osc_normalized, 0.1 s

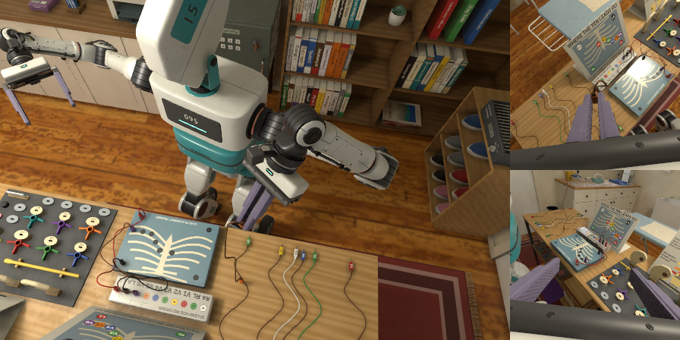R 309 -431 353, 42 79 -44, 88 -47 0, 128. L 385 317 476, 49 -19 -85, -36 -93 -1, 11. Base. Camera 639 459 1145, -48 -24 -84, -47 88 2

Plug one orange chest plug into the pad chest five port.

[0.000, 0.000, 0.000, 0.000, 0.000, 0.000, -1.00, 0.033, -0.106, -0.094, -0.011, -0.025, -0.060, 1.00, 0.000, 0.000, 0.000]
